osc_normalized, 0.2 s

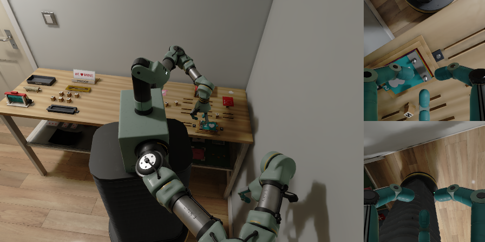R 395 -334 230, 0 1 -100, -87 -49 -1, 36, tips 0 -26 133, 23 13 133, -23 13 133. L 361 300 57, -1 0 -100, -97 25 0, 37, tips 0 26 133, 23 -13 133, -23 -13 132. Base. Camera 36 -650 990, 15 71 -69, 99 -17 5

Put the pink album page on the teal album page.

[0.000, 0.000, 0.000, 0.000, 0.000, 0.000, 0.48, 0.000, 0.000, 0.000, 0.000, 0.000, 0.000, 0.000, 0.000, 0.000, 0.000, 0.000, 0.000, 0.000, 0.000, 0.000, 0.48, 0.000, 0.000, 0.000, 0.000, 0.000, 0.000, 0.000, 0.000, 0.000, -0.056, -0.007, 0.104]
